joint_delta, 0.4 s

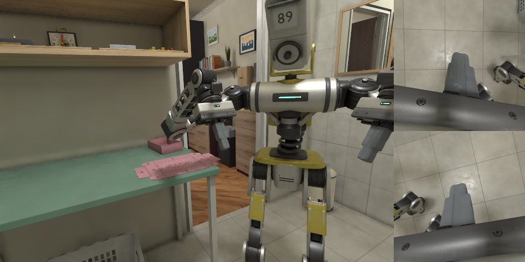R joints 57 46 -33 123 -101 99 11, 424 -154 221, 32 38 -87, 76 -65 0, 0. L joints 57 45 -32 122 -102 100 11, 425 152 221, 32 -38 -87, -77 -64 0, 0. Torso joints 393. Base. Camera 925 7 372, -88 -42 -20, -42 90 -5

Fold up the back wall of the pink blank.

L500499500497502499494500 B620490397
